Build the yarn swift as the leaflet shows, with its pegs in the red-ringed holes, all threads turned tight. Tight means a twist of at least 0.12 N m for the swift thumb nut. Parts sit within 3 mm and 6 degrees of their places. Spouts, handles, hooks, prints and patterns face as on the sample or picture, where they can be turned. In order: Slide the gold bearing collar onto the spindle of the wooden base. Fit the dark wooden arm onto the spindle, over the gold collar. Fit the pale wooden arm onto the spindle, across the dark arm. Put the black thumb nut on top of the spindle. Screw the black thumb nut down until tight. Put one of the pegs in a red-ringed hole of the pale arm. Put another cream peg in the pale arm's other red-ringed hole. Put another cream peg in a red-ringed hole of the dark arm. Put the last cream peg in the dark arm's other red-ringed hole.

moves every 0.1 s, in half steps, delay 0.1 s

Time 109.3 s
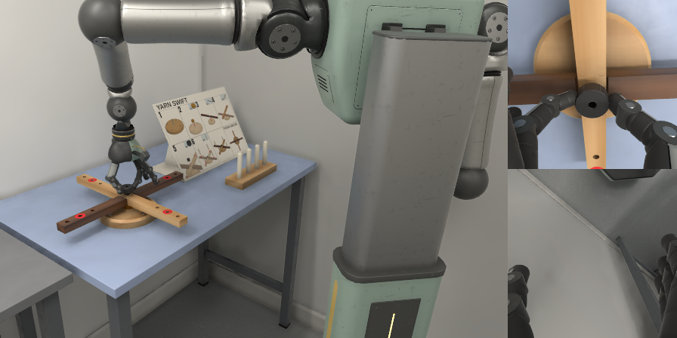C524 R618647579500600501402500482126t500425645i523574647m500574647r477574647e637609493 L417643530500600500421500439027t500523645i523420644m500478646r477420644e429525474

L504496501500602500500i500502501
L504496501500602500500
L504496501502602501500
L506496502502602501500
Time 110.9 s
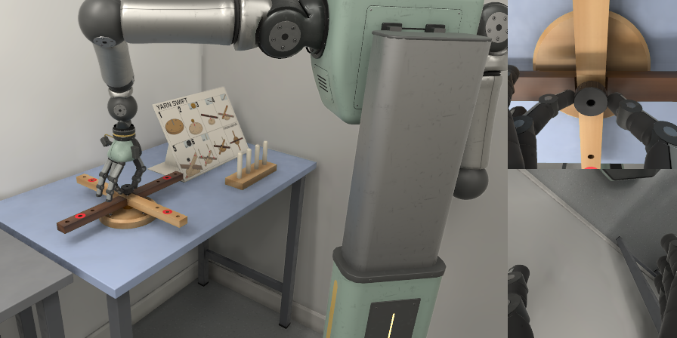C524 R619647579500600500402500482126t500425645i523574647m500574647r477574647e637609493 L417643531500600500575501566031t500524645i523423645m500475647r477423645e429524474

L501498498501434498500t500504500i500497499m500499499r500497499
L503498500501398498500t500505500i500490495m500496499r500490495
L504498498500390500500i500486492r500484491
L503498497500390500500i500486492m500497500r500486492
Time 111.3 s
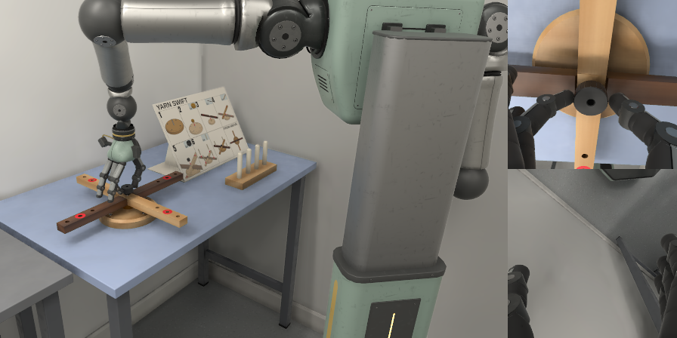C524 R618647579500600500402500482126t500425645i523574647m500574647r477574647e637609493 L417643531500600500547500588036t500527645i523419644m500474646r477420644e429524474

L501498498500390500500i500487491m500499500r500486491
L501498498500388500500i500489491r500489492
L501498498500390500500i500495496
L503498497500388500500i500497497r500495496
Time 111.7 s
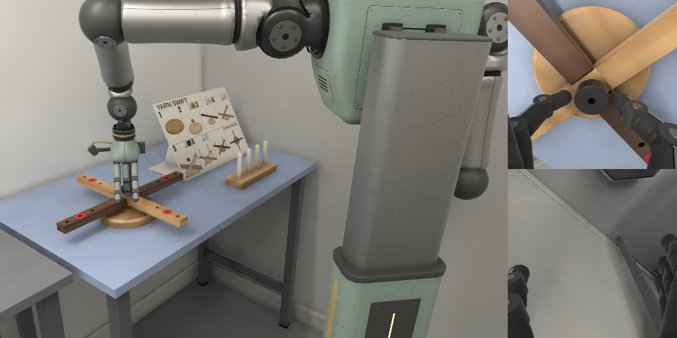C524 R619647579500600500402500482126t500425645i523574647m500574647r477574647e637609493 L417643531500600500467500594041t500530645i523404635m500471646r477402633e429525474

L503498497500392500500
L501496498500390500500i500495496
L501496498500390500500
L503498500500392500500
